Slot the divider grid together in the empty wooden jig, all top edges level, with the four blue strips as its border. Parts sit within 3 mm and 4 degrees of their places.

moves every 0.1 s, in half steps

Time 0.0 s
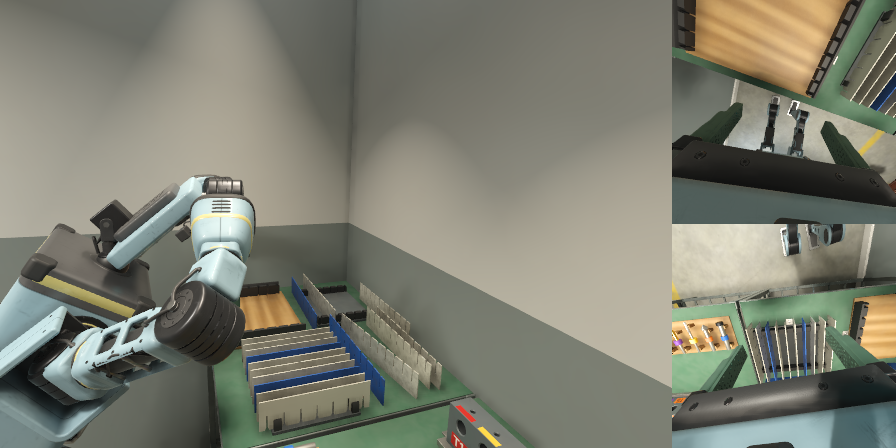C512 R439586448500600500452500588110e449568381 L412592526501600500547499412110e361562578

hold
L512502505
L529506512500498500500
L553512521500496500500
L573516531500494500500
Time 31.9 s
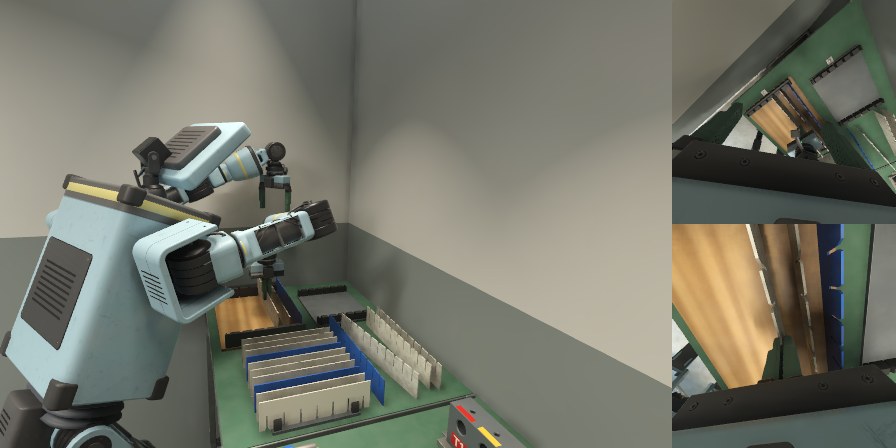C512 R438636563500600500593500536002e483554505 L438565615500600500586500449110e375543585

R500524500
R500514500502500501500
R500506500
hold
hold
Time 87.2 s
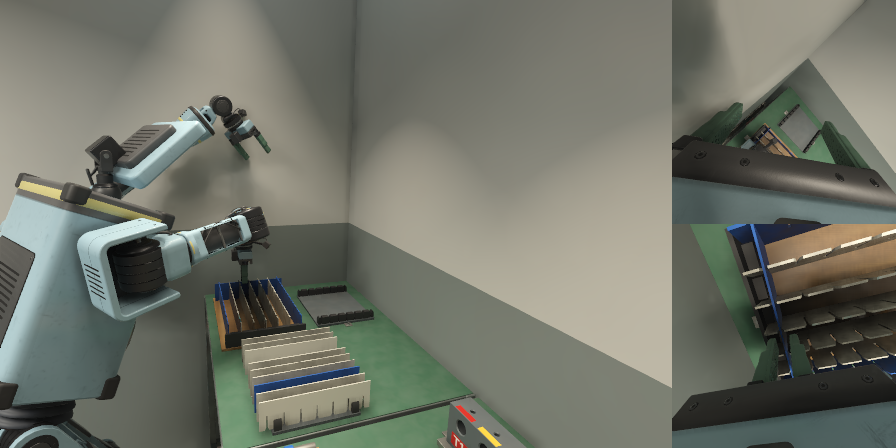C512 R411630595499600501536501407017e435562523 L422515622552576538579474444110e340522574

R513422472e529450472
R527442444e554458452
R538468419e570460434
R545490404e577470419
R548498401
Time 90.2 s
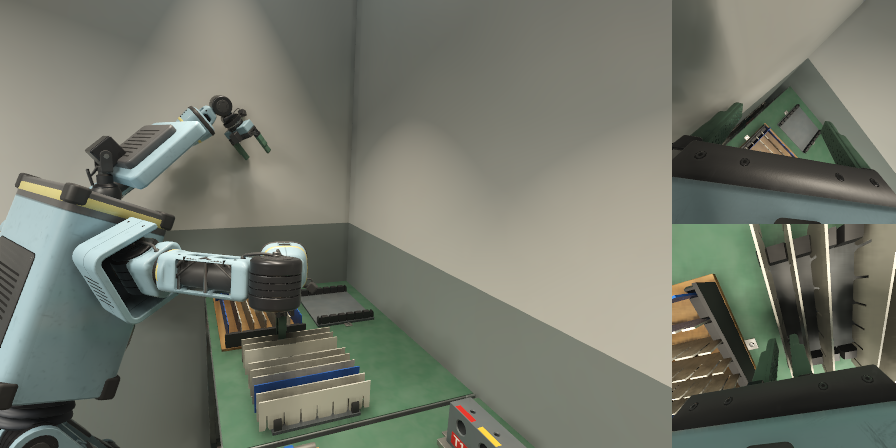C512 R461635496500600500536500407017e470567420 L422515622552576538578474444110e340522574

R500522500
hold
R502504501
R502500501
hold
R500498500500498500482
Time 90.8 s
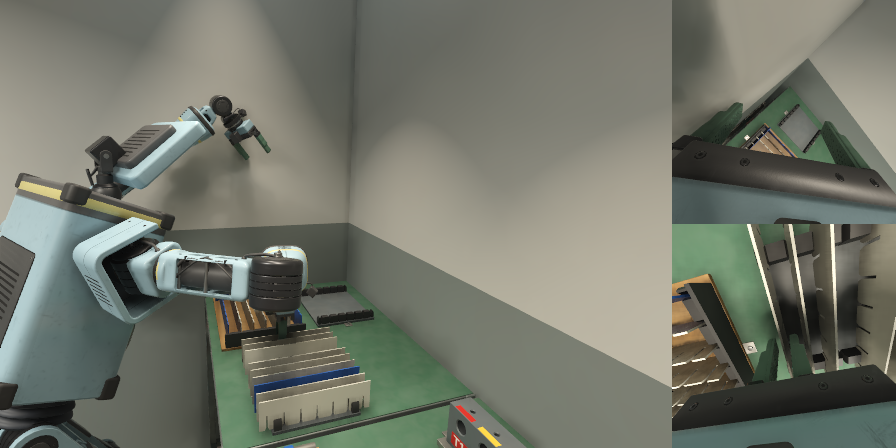C512 R461637497500600501536501407017e470567421 L422515622552576538578474444110e340522574

hold
R500500500500500500500
hold
R500498500
R500482500
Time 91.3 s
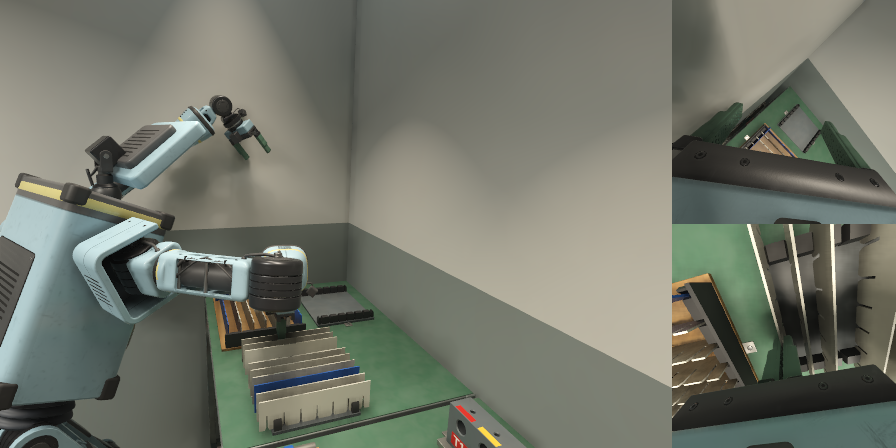C512 R461637497500600500536500407001e470567421 L422515622552576538578474444110e340522574

R500462500
R499434502e497484495
R497414503e497478497
R491408516e502468513 Le503500497
R483420535
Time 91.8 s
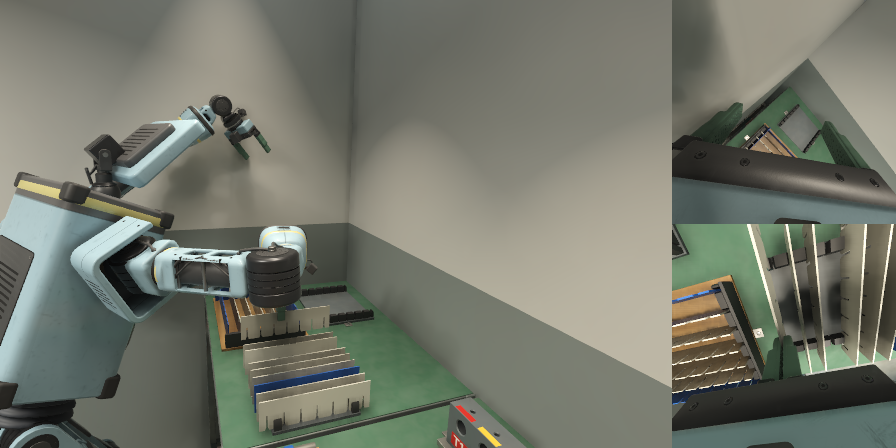C512 R460619498500600501536501407001e470562420 L422515622552576538579474444110e340522574

R472444563
R460472587
R452492599e516452614
R451498600e506454616
R451500600e498460616
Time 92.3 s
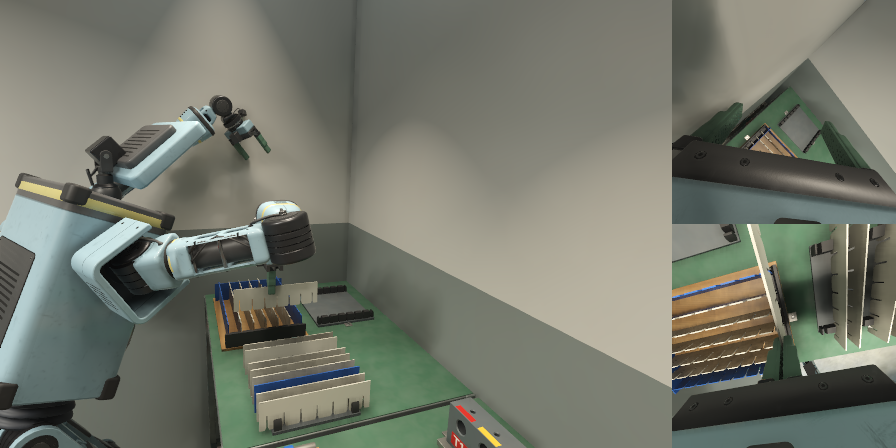C512 R449611520500600500536500407001e473550446 L422515622552577538579475444110e341522574

R451500600
R450500602
R453502602
R453500602
R451498600e460488605
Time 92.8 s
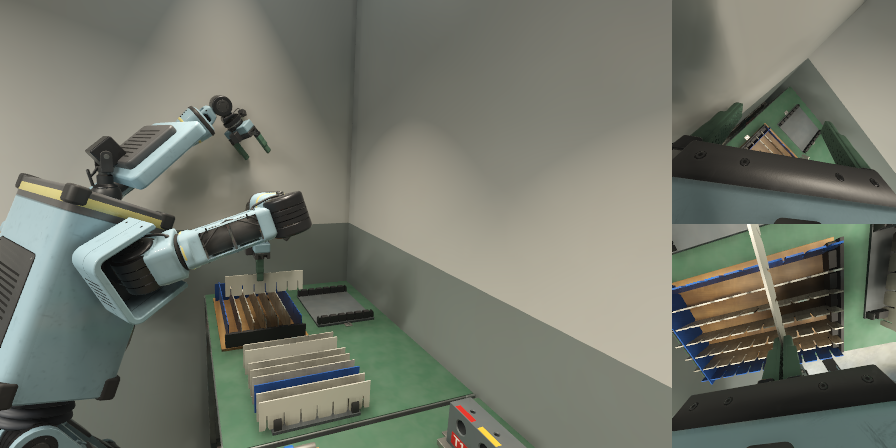C512 R435611547500600500536500407001e467545477 L422515622552577538579475444110e341522574

R451500600
R453500602
R453500602
R453500602
R453510594
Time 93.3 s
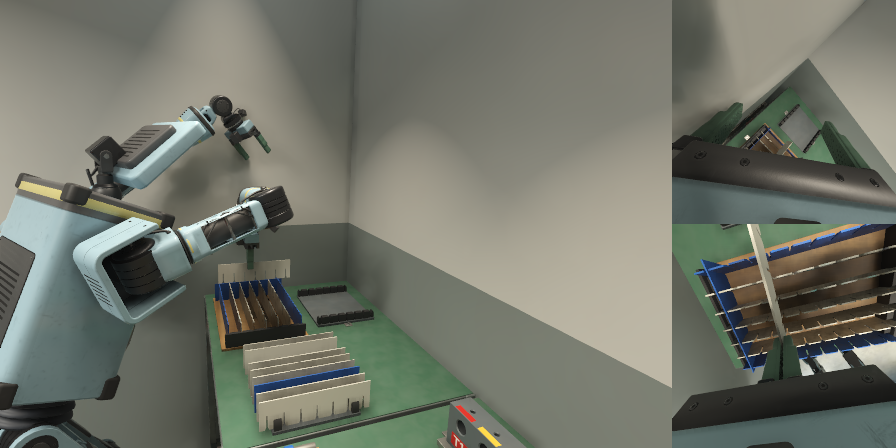C512 R421611574499600500536500407001e452546504 L422515622552577538579475444110e341522574

R460520584
R474530554
R491534526
R501524508
R500510503
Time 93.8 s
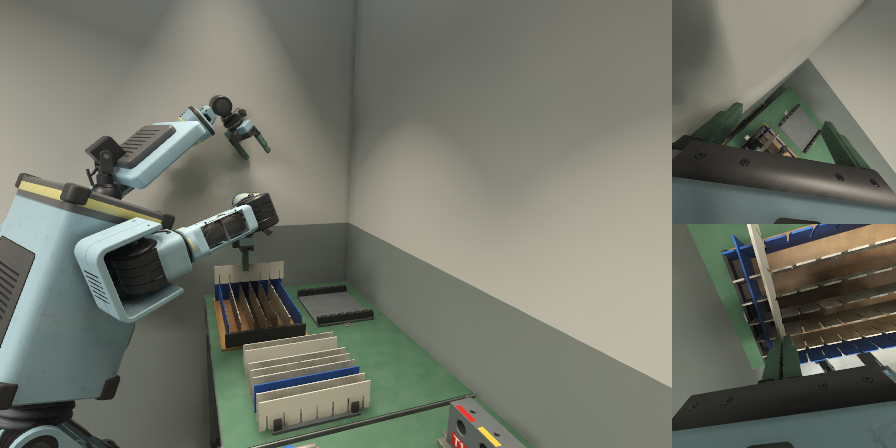C512 R414618587499600500536500407001e443552515 L422515622552577538579475444110e341522574

hold
R500500500
hold
hold
hold
hold
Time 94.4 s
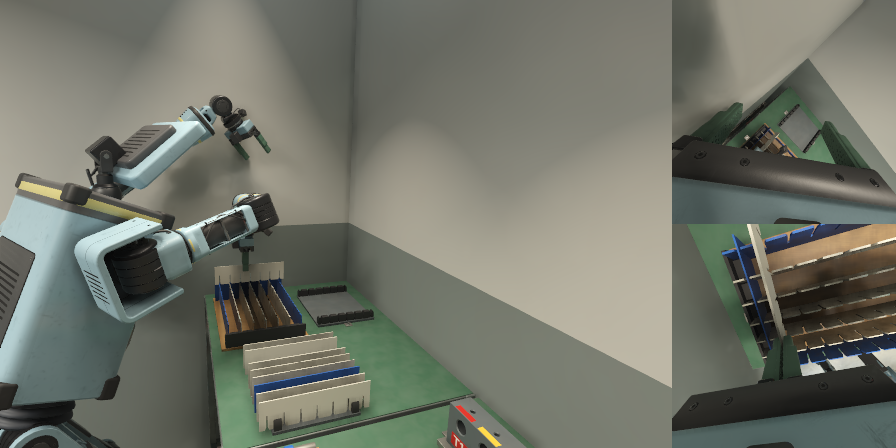C512 R414618587499600500536501407001e443552515 L422515622552576538578474444110e341522574

R500516500
R502532501
R503544500
R500544500
R500544500
